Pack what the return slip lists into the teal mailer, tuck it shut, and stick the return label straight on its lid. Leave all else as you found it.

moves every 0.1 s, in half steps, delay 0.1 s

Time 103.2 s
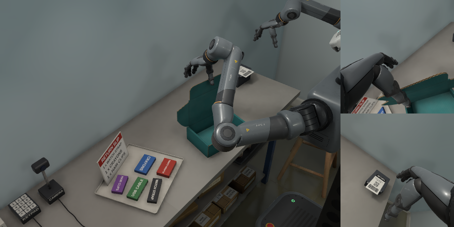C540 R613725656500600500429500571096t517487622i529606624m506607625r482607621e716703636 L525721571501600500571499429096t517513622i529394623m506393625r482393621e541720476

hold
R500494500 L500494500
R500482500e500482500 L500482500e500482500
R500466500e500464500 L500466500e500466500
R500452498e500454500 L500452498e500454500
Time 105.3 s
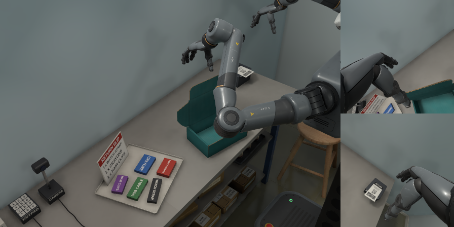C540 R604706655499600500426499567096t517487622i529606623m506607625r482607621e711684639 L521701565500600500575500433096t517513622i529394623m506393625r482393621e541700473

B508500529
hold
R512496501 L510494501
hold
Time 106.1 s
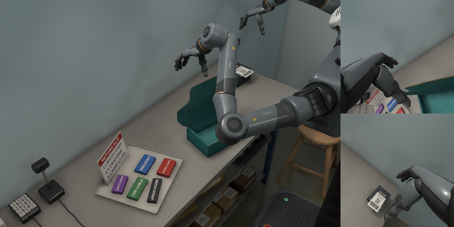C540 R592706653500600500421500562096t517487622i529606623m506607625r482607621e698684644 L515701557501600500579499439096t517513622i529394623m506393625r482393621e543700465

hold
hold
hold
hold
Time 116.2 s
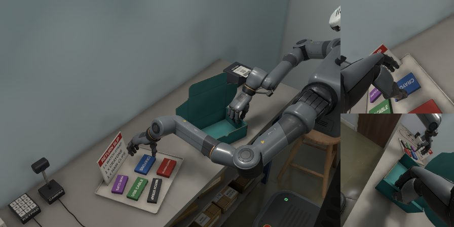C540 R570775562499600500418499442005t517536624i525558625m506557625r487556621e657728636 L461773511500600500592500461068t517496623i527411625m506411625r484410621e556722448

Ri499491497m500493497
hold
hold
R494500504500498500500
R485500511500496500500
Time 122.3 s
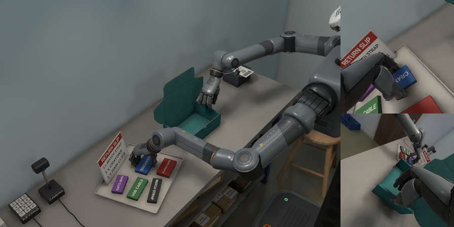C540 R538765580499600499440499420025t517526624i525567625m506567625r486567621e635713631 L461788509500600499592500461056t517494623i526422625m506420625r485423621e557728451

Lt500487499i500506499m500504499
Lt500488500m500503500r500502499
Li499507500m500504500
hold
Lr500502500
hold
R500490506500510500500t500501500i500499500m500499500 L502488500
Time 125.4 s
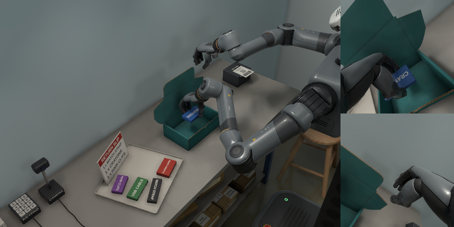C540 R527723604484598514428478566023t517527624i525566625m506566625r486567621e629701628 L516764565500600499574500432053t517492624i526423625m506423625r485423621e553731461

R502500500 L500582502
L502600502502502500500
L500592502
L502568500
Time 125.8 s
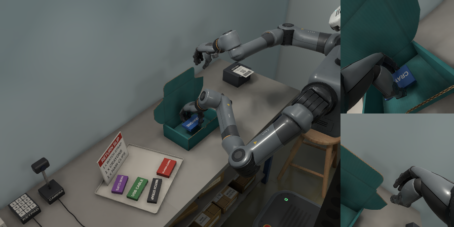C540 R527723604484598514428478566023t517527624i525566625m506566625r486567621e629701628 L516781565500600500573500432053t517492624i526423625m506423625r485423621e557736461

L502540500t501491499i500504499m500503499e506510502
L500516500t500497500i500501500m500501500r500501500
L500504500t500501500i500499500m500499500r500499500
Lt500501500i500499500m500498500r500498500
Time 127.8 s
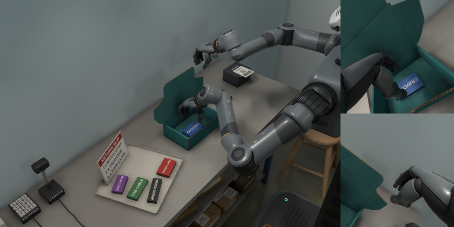C540 R527723604484598514428478566023t517527624i525566625m506566625r486567621e629702628 L515769563499600500574500432066t517494624i527412625m506413625r484412621e555732459

L436488429500486500500i500503500e506466456
L428498422500486500500i500499500
L423502416500486500500t500495500i500502500m500502500
L421506416498486500500t501500500i500499500m500501500
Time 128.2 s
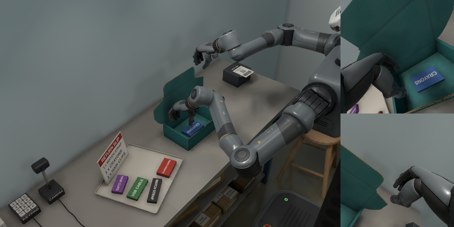C540 R527723604484598514428478566023t517527624i525566625m506566625r486567621e629702628 L502765549500600500579500439058t517490624i527415625m506417625r484417621e556725451

L426508422498486500500t500496500i500502500m500501500
L430510428500484500500t500502500m500499500
L430510428500484500500
L428510428500486502500
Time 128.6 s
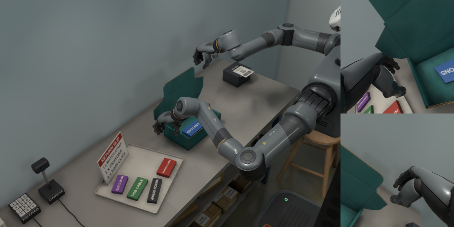C540 R527723604484598514428478566023t517527624i525566625m506566625r486567621e629702628 L488766534501600500585499447054t517487624i527416625m506418625r484417621e558721445

L426512426500486502500
L426512424500486500500e496488500
L426512426498486500500
L426514426498486500500
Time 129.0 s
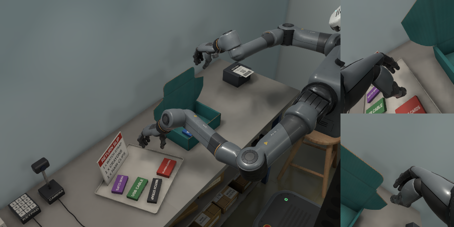C540 R527723604484598514428478566023t517527624i525566625m506566625r486567621e629701628 L470769516501600500591500458056t517489624i527417625m506417625r484417621e558719444

L426514428500486500500
L424512426500486502500
L424512426500484502500
L426514426500484500500
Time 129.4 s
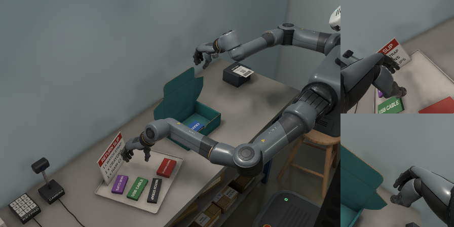C540 R527723604484598514428478566023t517527624i525566625m506566625r486567621e629701628 L456771501501600500594499466056t517489624i527417625m506417625r484417621e555719448

L424512426498486500500
L428512432498488502500
L456508458498492502500
L485502487
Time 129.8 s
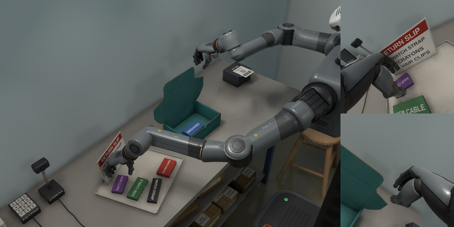C540 R527723604484598515428478566023t517527624i525566625m506566625r486567621e629701628 L438774483501600500597499478056t517489624i527417625m506417625r484417621e549719460

hold
hold
L500500500500500500500
hold
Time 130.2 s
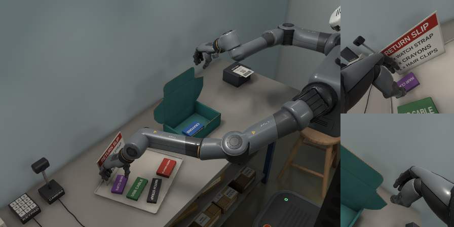C540 R527723604484598514428478566023t517527624i525566625m506566625r486567621e629701628 L436774481500600500598500479056t517489624i527417625m506417625r484417621e548719462

L500514500
L500538498500498500500
L498556498
L496556500
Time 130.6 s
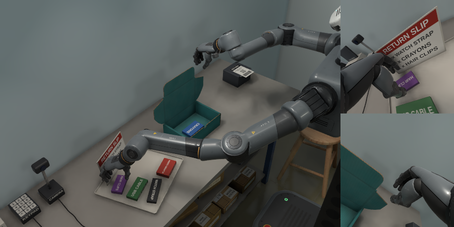C540 R527723604484598514428478566023t517527624i525566625m506566625r486567621e629701628 L436778481500600500598500480056t517489624i527417625m506417625r484417621e547720464

L498546502
L498530502m500499499
R500500502 L500516504
Lm500498499
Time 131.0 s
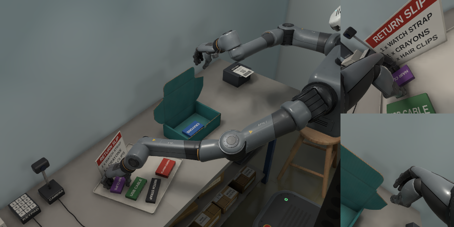C540 R527723604484598514428478566023t517527624i525566625m506566625r486567621e629701628 L435788480500600500598500480056t517489624i527417625m506418625r484417621e547723469

Lm500498500
Li500501499
R498500498 L500504498t500495500i500504500m500504501r500505500
Li500505500
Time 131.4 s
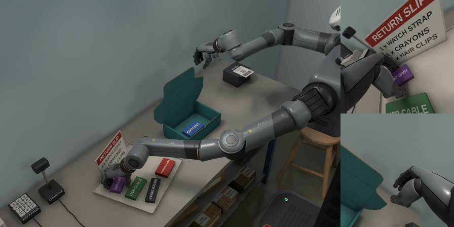C540 R527723604484598514428478566023t517527624i525566625m506566625r486567621e629701628 L436788481500600500598500480056t517489624i527417625m506417624r484417621e547723470

Li500505500m500505500r500505500
Lt500496500i500505500m500505500r500505500
R500500500 Lt500496500i500505500m500505500r500505500
Li500505500m500505500r500505500
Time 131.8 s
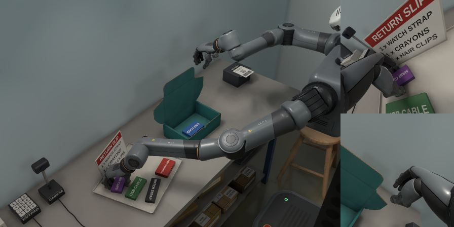C540 R527723604484598514428478566023t517527624i525566625m506566625r486567621e629701628 L435788481500600500598500480046t516485624i526423625m506423625r485424621e546723470

Lt501500500i499505500m500505500r500505500
Li500502500m500502500r500501500
Lt500495500m500500499r500501500
Lt500490499i500503499r500501500
Lt500487498i500505499m500501499r500502499
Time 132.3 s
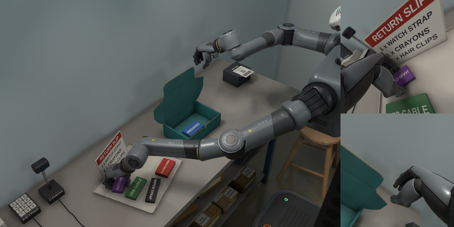C540 R527723604484598514428478566023t517527624i525566625m506566625r486567621e629701628 L435788481500600500598500480044t517486624i526425625m506426625r485427621e546723470

Lm500502500
Li500506499m500504500r500503499
Lr500502500
hold
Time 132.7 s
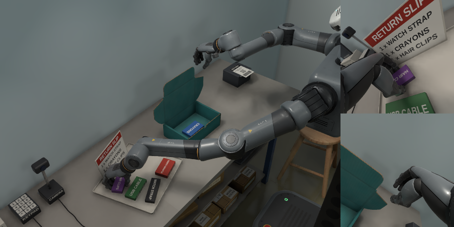C540 R527723604484598514428478566023t517527624i525566625m506566625r486567621e629701628 L435788481500600500598500480042t517484623i526425625m506426624r485427621e546723470

Lt500489499
hold
L502490500
L502464500
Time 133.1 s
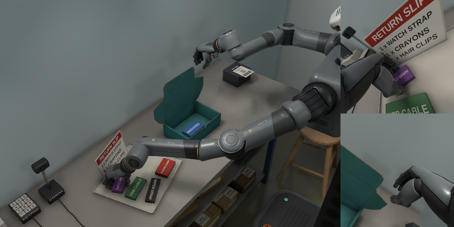C540 R527723604484598514428478566023t517527624i525566625m506566625r486567621e629701628 L436788481500600500598500480042t517484623i526426624m506426625r485427621e546723470

L513446511
L534448532500506500500
L555460553500510500500e526494430
L566470568500514500500e528490436
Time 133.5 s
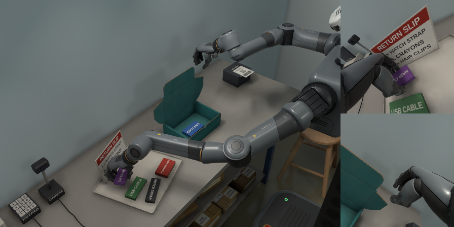C540 R527723604484598514428478566023t517527624i525566625m506566625r486567621e629701628 L440778486500600499597500477042t516484624i526426624m506426625r485427621e550722460

L574478578500516500500
L574478578502514500500
L577478580502514498500
L577478580500516498500
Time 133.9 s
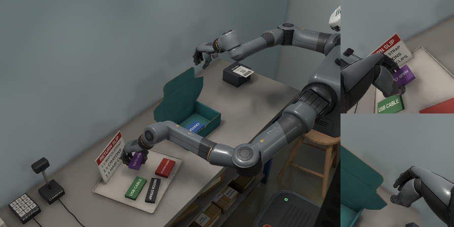C540 R527723604484598514428478566023t517527624i525566625m506566625r486567621e629701628 L456773502499600500594500467042t516484624i526426624m506426625r485427621e555721449

L575478580500516500500
L575478580502516500500
L574478578502514498500
L574478578500514498500e496496502
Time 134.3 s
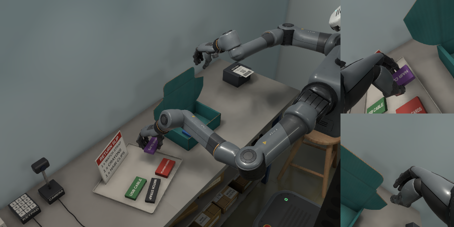C540 R527723604484598514428478566023t517527624i525566625m506566625r486567621e629701628 L472769520499600500590500456042t516484624i526426624m506426625r485427621e558721445

L572480576500516500500e494502508
L570484574500516500500e495508512
L574488576500516498500
L579490580500516498500
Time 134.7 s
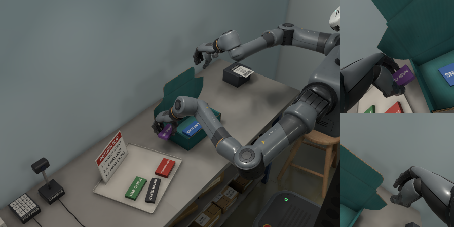C540 R527723604484598514428478566023t517527624i525566625m506566625r486567621e629701628 L487765536499600499585500447042t516484624i526426624m506426625r485427621e557721447

L583492582502514500500
L581496580502514500500
L582500578500516500500
L580500576500516500500
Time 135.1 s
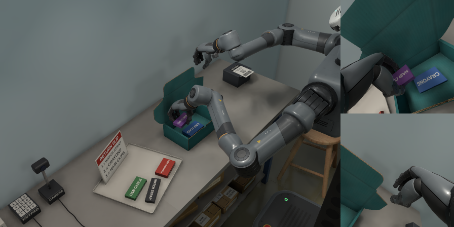C540 R527723604484598515428478566023t517527624i525566625m506566625r486567621e629701628 L505764554500600500578500438042t516484624i526426624m506426625r485427621e555726453

L563500559500512500500
L532500528
hold
R500500498 L498500498502500498500
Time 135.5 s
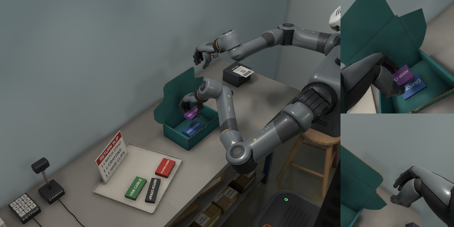C540 R527723604484598514428478566023t517527624i525566625m506566625r486567621e629701628 L515764564500600499574500432042t516484624i526426624m506426625r485427621e554730460

hold
hold
L500534502
L498568502
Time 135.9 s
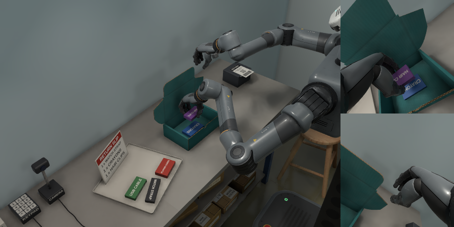C540 R527723604484598514428478566023t517527624i525566625m506566625r486567621e629701628 L515765564500600500574500432042t516484624i526426624m506426625r485427621e554730460

L498586500
L498580502e514522503
L500560502
L500536502t500492499i500504499m500502499
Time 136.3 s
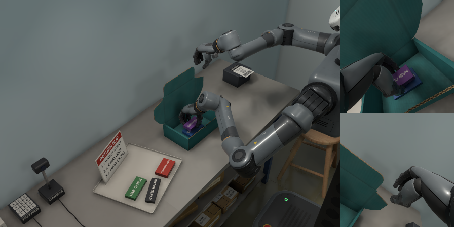C540 R527723604484598514428478566023t517527624i525566625m506566625r486567621e629701628 L515782564501600500574499432042t516484624i526426624m506426625r485427621e557736460

L500516500t500497500i500501500m500501500r500501500
Lt500501500i500499500m500499500r500499500
Lt500501500i500499500m500499500r500498500
Lt500502500i500498500m500498500r500498500
Lt500502500i500498500m500497500r500497500
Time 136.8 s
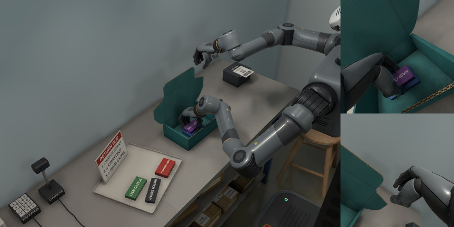C540 R527723604484598514428478566023t517527624i525566625m506566625r486567621e629701628 L515785564500600500574500432045t516485624i526424625m506425625r485425621e558737460

Lt500505500i501494500m500493500r499493500
Lr499493500
Lt500503500
Lt501500500
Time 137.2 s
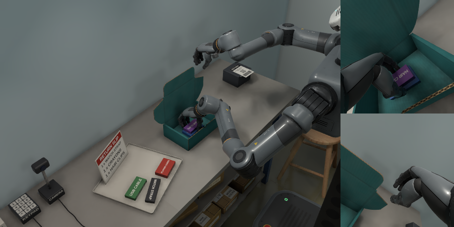C540 R527723604484598514428478566023t517527624i525566625m506566625r486567621e629701628 L515785564500600500574500432055t516490624i527418625m506418625r484418621e558737460

Lt500499500
L502500500
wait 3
R466498468 L500466500
R436498435498502500500 L500432498
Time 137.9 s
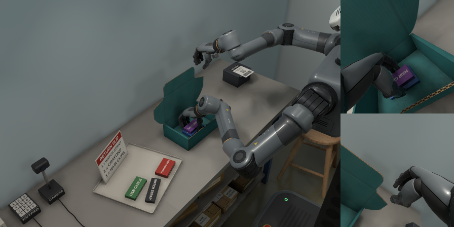C540 R526723604484598514428478566023t517527624i525566625m506566625r486567621e629701628 L515785564501600500574499432055t516489624i527418624m506417625r484417621e558737460

R430498426 L496420494500502500500
R440500435500500502500t500505500i500497500m500496500r500498500e448480435 L495428488t500497500i500503500m500503500r500503500
R455498450t500507500i499494500m500494500r500496500 L491444478498496500500t500496500i500502500m500501500
R468498466t500507500m500494500r500496500 L484460467498492500500t501488499i500506500m500503500
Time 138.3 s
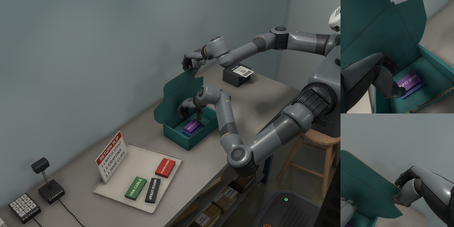C540 R514723590485598514428479566021t517528624i525565625m506565625r486567621e617698614 L514771563500600500573500432054t516489624i527418625m506418625r484418621e555732459

R483500481t500507499i499494499m500494499r500496500 L475478449500490500500t500498500i500501500m500501500
R494500492t500506499i499494499m500494499r500496500 L468494434500488500500t500502500
Rt500506500i500495500m500494500r500496500 L466502426500488500500m500501500
Ri500496500m500495500r500495500 L464504424500488500500e521468447
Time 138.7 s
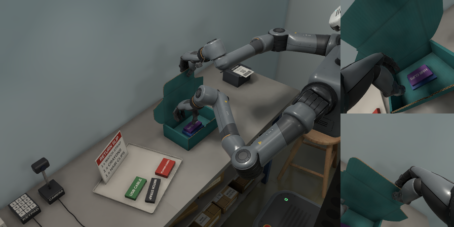C540 R509723585484598514428479566003t517537624i524557624m506557624r486561621e614697608 L508765550500600500579500438048t517484624i526421625m506420625r484420621e557727451

Rt500499500i500496500m500499500r500495500 L462504422500486500500t500501500
R500500500t501507498i500497499m500498499r501493500 L462506422500486500500
Rt502519492i499492496m500495497r501492500 L464508428498488500500
R500502498504500504500t504530487i499487494m500492496r501493498 L466508434498488500500
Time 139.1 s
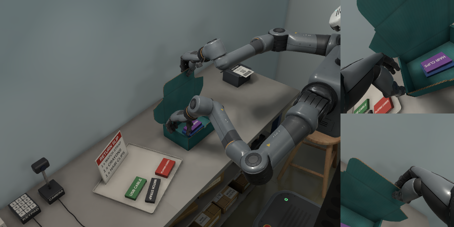C540 R509723585484598514428479566000t517538624i524554625m506555625r487555621e614697608 L500766533500600500584500446049t517486624i526421624m506421625r484420621e562720440

R504506498511500511500t504531485i499485493m500491496 L466506436500486500500
R506510498517500519500m500491496r501494497 L468508434500486500500
R508514496521500523500i499484493r500495498 L466510432500488500500
R508516494526500527500 L464512430498488500500e519480477
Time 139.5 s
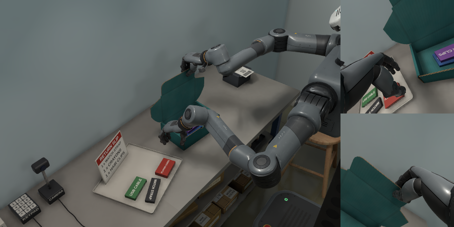C540 R510723585474594523431465563000t517541623i524555624m506554624r487553621e615699610 L493768519500600500589500455049t517486624i526421624m506421625r484420621e566716434

R510518491526502529500i499483492 L464512430498486500500
R510520491526502529500 L462512430500486500500
R510520491526500527500 L462512430500486500500
R510522491528500529500e500512498 L462512430500488500500
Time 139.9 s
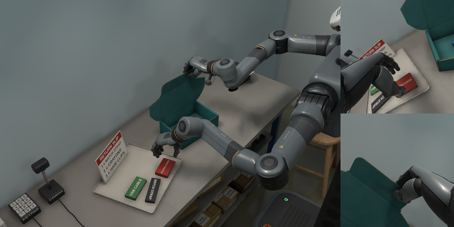C540 R512724583455580540441440555000t517541623i524556625m506554625r487554621e616702611 L486770503500600500593500464049t517486624i526421624m506421625r484420621e570713430

R512522491528500529500e498512494 L462512430498488500500
R511520489526500529500e498512492 L464512430498486500500
R511520489526500531500e495516486 L464512430500486500500
R513518489526500531500t504527487i498481492m500491495e493518482 L464510430500488500500
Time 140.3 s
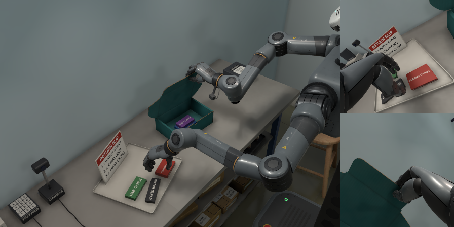C540 R514727581441560554456420541000t517541623i524556625m506554625r487554621e616704611 L478772488500600500596499473049t517486624i526421624m506421625r484420621e573712427

R513518489528500531500e493516480 L464510430500488500500
R511516489526500529500t505527487r501493497 L468510436498488500500
R506510494515500519500 L480506459498492500500
hold
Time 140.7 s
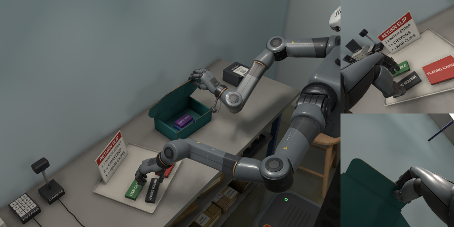C540 R516730579431537563473407525000t516541623i524555625m506555625r487555622e614707607 L471775474501600500598499481049t517486624i526421624m506421625r484420621e573712427

hold
hold
hold
hold
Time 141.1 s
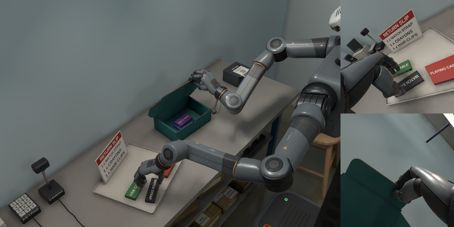C540 R516730579431536563474407525000t516541623i524555625m506555625r487555622e614708606 L470774473500600499598499482049t517486624i526421624m506421625r484420621e573712427

R500500502 L500500502
R500500504
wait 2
Rr501492496
L502504500
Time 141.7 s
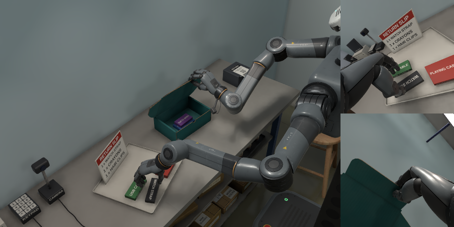C540 R516730579431536563474407525000t516541623i524555625m506554625r487555622e614708606 L470774473500600499598499482049t517486624i526421624m506421625r484420621e573712427

L502526500
L502550500502502502500
L500556500
L500550500500500500500
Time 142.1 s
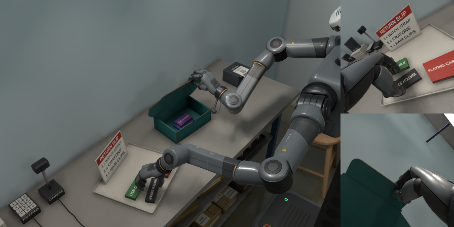C540 R516730579431536563474407525000t516541623i524555625m506554625r487555621e614708606 L471782473500600500598500481049t517486624i526421624m506421625r484420621e574715428

L500536500
L502522500
L502512500
R500500500 Lm500499500
